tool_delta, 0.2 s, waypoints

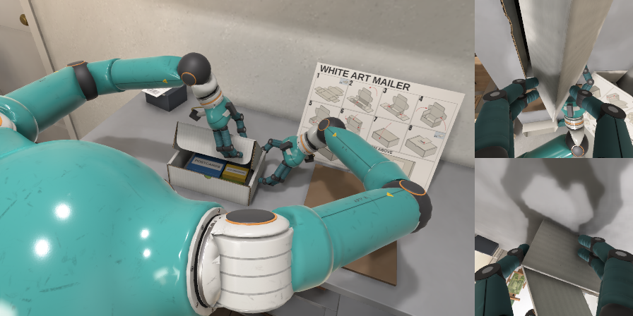R 111 657 702, -65 74 19, 10 33 -94, 75, tips 0 -47 145, 12 45 147, -12 46 146. L 32 537 656, 46 89 3, 31 -19 93, 47, tips 0 33 145, 12 -31 146, -12 -31 147. Base. Camera 1503, 3 67 75, 100 -5 0

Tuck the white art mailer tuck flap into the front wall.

R499501500500500500497t500503500i500500500m500499500 L507488513486500507499t500500500i500502500m500500500 B500500500
